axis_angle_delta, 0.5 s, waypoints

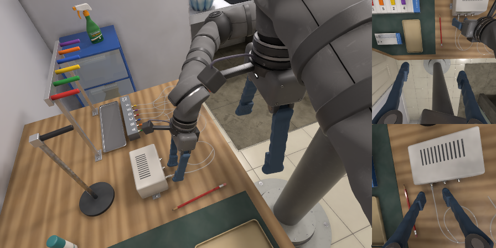R 558 119 40, 24 23 -94, 35 -93 -13, 44. L 369 192 279, 0 0 -100, 17 -99 0, 124. Camera 469 434 586, 8 -67 -74, -100 -1 -10

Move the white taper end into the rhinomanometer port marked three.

right position: 1.0 0.8 -1.4; gripper: 1.7
